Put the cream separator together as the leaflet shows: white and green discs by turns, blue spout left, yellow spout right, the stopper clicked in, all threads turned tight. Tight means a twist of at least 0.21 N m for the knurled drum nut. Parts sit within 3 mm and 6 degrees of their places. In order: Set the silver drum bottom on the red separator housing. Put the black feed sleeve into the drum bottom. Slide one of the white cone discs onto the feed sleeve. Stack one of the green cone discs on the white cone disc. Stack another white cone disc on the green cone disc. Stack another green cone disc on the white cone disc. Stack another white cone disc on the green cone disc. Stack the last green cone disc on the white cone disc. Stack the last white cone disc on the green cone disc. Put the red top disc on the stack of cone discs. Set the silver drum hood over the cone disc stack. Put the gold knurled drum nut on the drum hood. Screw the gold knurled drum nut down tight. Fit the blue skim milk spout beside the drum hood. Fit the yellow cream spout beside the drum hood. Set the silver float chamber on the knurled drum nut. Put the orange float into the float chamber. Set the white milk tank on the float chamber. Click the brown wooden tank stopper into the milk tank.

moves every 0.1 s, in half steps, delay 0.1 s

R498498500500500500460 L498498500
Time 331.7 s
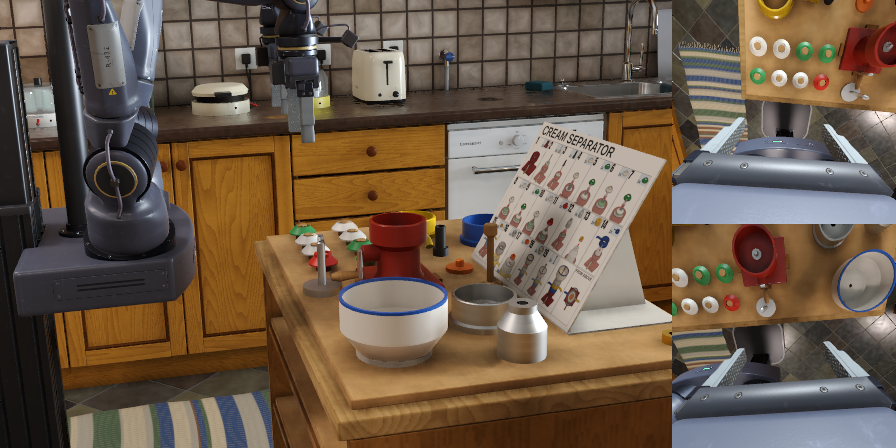C514 R484555613500600500522500403110e411483585 L470554692500600500522500403110e403482729

R501520510500500500460
R507556527500500500460
R511586542
R514604548500500500460 L498500502
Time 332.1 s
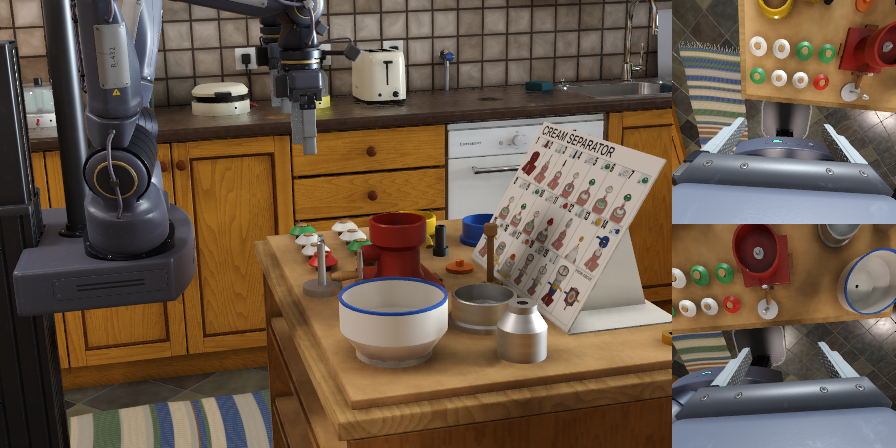C514 R485563617500600500522500403087e415483585 L470554692500600500522500403110e403482729

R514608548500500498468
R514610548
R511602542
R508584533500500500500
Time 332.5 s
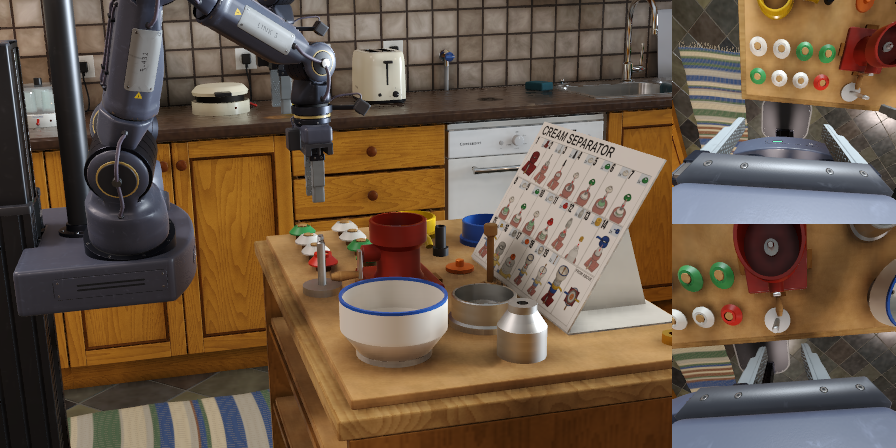C514 R488590628500600500522500403048e437487588 L470554692500600500522500403110e403482729

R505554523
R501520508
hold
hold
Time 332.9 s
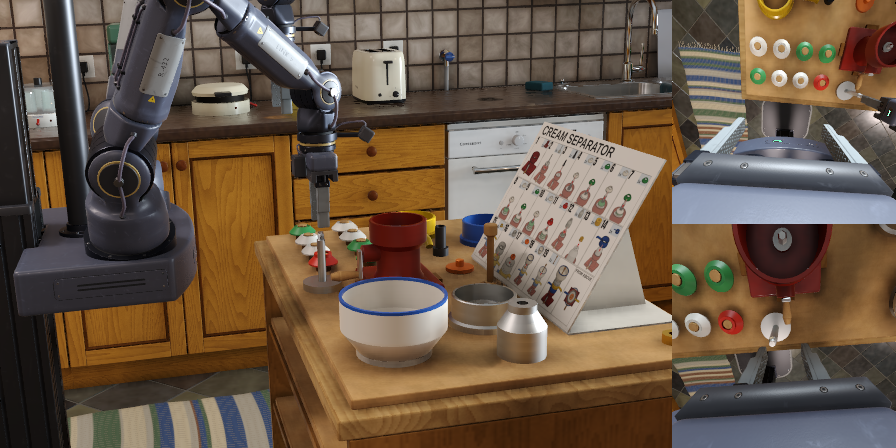C514 R489597631500600500522500402048e443489590 L470554692500600500522500403110e402482729

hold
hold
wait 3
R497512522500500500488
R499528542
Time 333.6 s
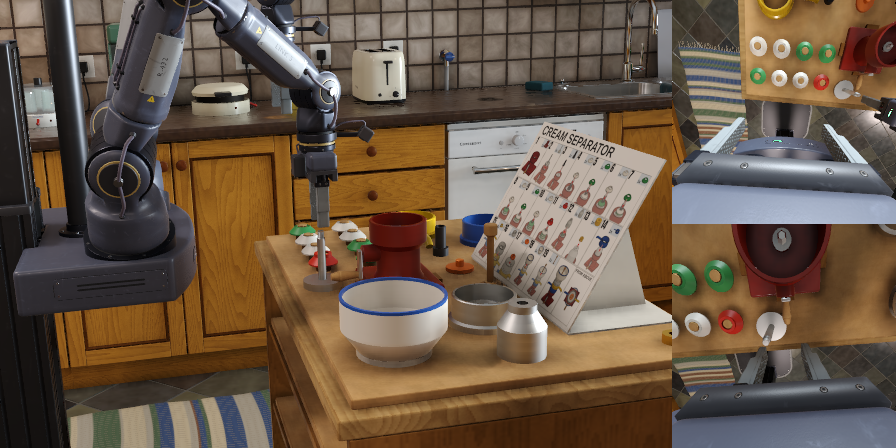C514 R489597631500600500522500403048e443489590 L470554692500600500522500403110e403482729

R499536540
R499538524
R497540510
R496540503
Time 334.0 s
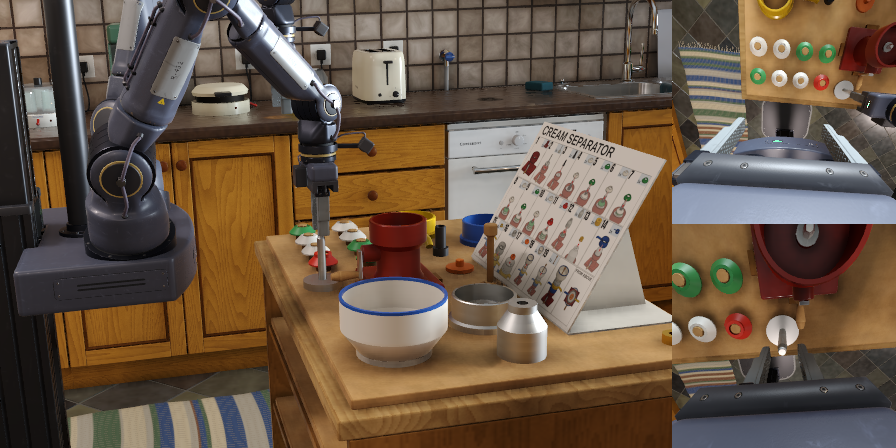C514 R489604638500600500522500402036e451492595 L470554692500600500522500403110e403482729

R498534500
R500526500
R498514500
hold
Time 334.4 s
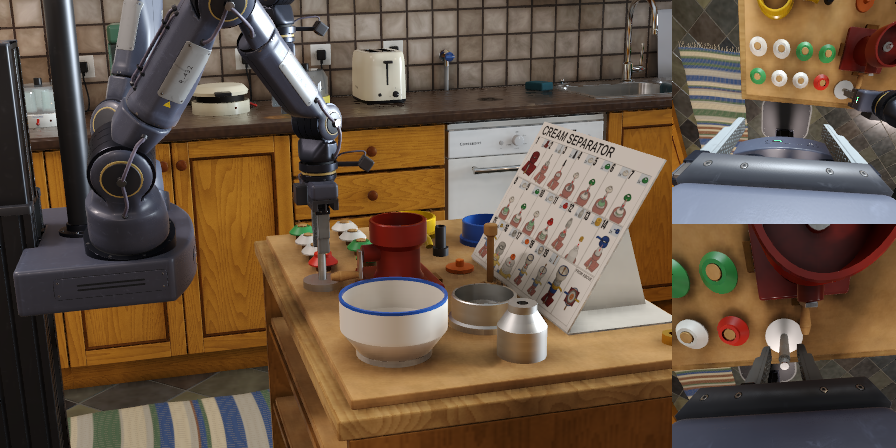C514 R489612638500600500522500403036e456495597 L470554692500600500522500403110e402482729

hold
R498498500500500500472
hold
hold
hold
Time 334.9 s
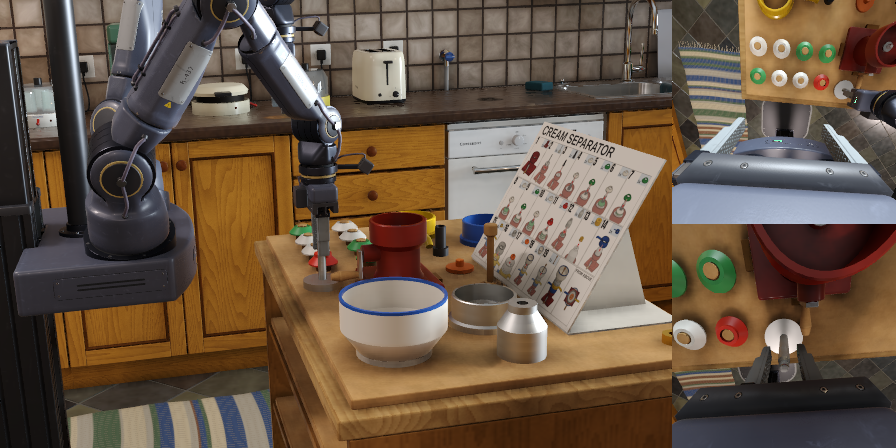C514 R489613638500600500522500403034e456495597 L470554692500600500522500403110e402482729

hold
hold
hold
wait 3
R492494515
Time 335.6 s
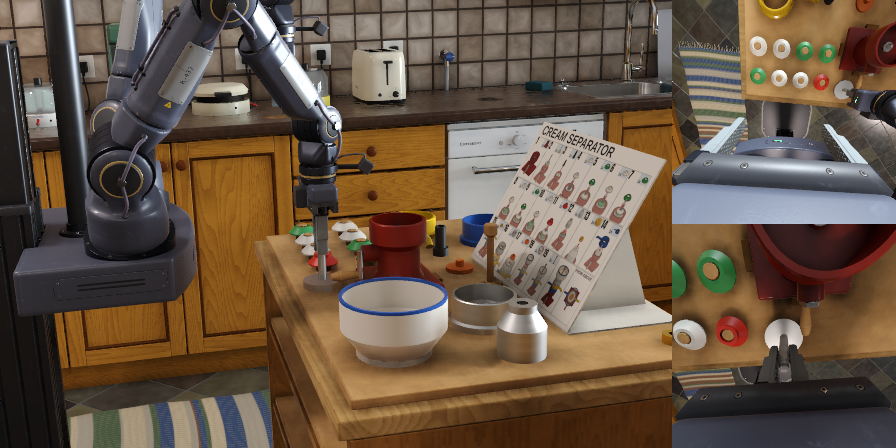C514 R489613638500600500522500402015e456495597 L470554692500600500522500403110e402482729

R487486525
R494464519
R503438506
R516406498
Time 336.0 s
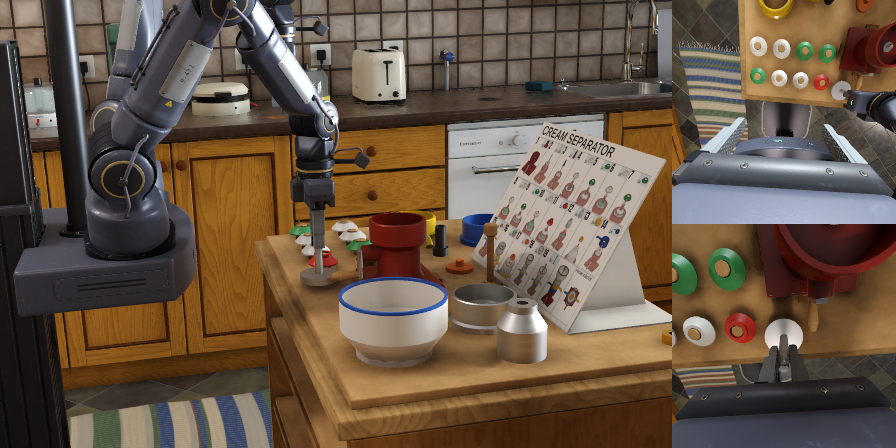C514 R488609642500600500522500403015e455494598 L470554692500600500522500403110e402482729

R527384493
R535376494
R545378493
R564394490
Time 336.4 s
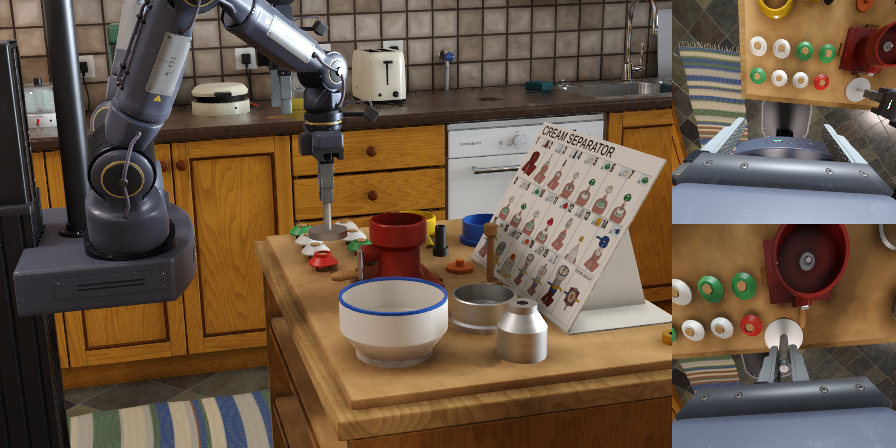C514 R494583641499600500522500403015e443488593 L470554692500600500522500403110e402482729

R585414484e528514501
R601464482
R607510481
R584548486
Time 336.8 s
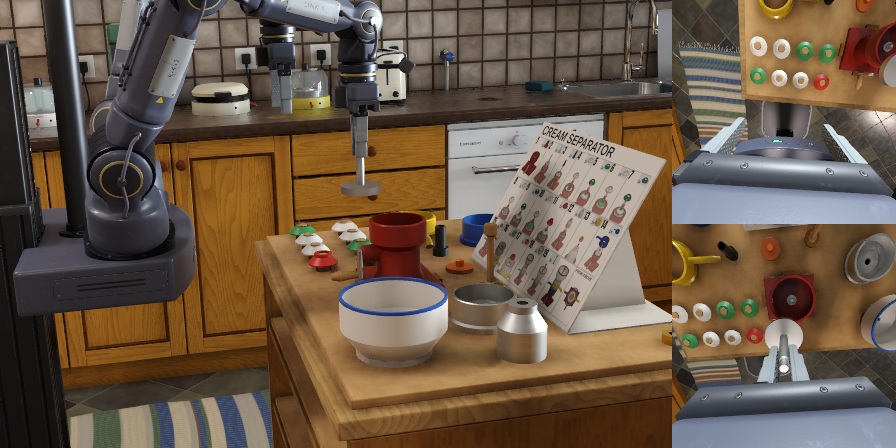C514 R514569638499600500522500403015e453494596 L470554692500600500522500403110e402482729

R552560490
R523540495
R506514499
hold
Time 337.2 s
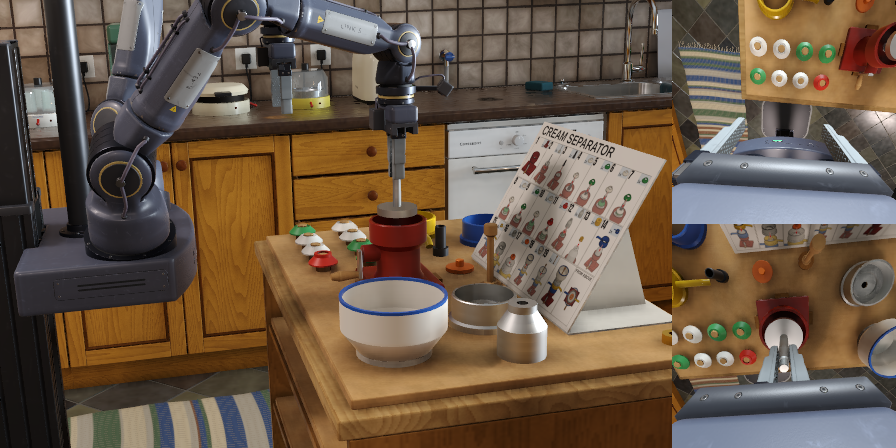C514 R524579636499600500522500403015e460498597 L470554692500600500522500403110e402482729

hold
hold
hold
R496504501
R496510500
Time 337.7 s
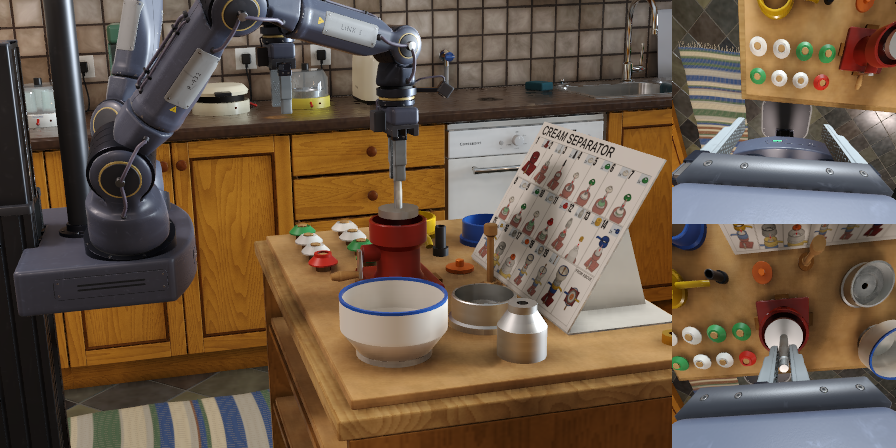C514 R524580636500600500522500403015e460498597 L470554692500600500522500403110e402482729

R496516500
R496518500
R498516500
R498512500
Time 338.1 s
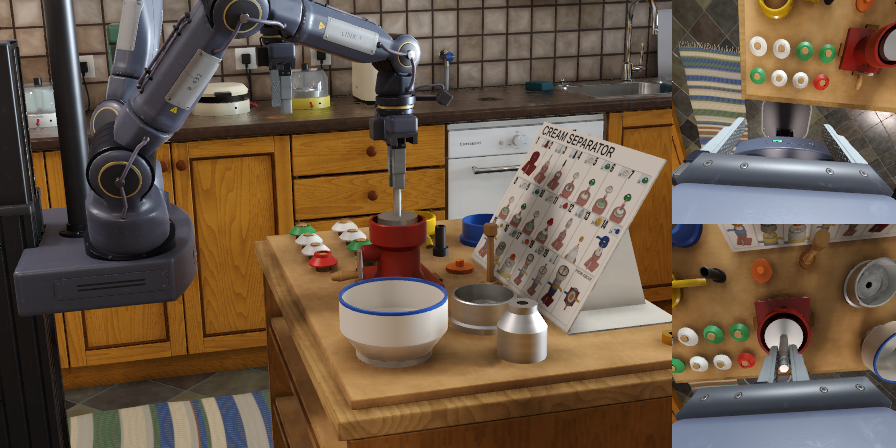C514 R524584636500600500522500403015e461499597 L470554692500600500522500403110e402482729

R498508502
R498506502500502500500
R498502500500516500500
R498502500500530500500
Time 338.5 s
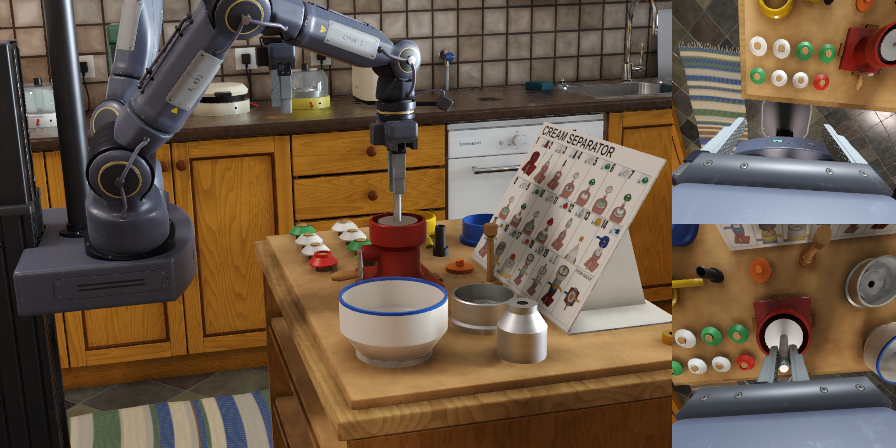C514 R524585636500600500518500402015e461499598 L470554692500600500522500403110e402482729

R498502500500538500500
R498502502500538498500
R498502502500540498500
R498498502500540500500
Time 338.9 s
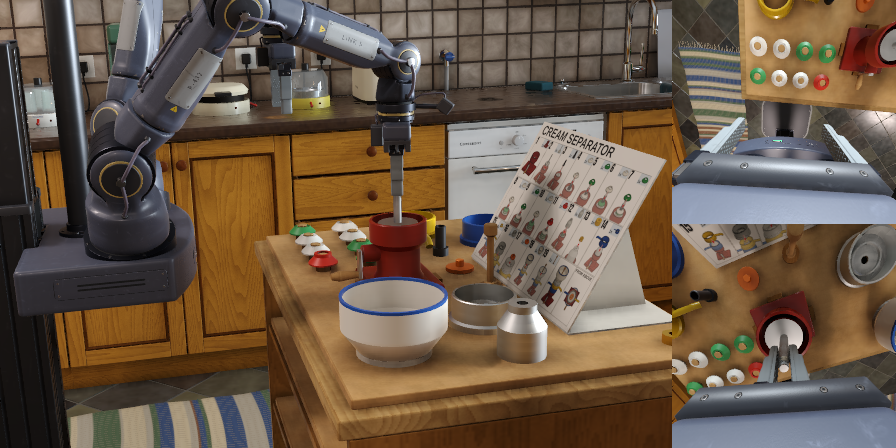C514 R524586636500600500493500400015e461499599 L470554692500600500522500403110e402482729

R498498500500538500500
R498498500500538500500
R498496500500538500500
R498496502500538500500
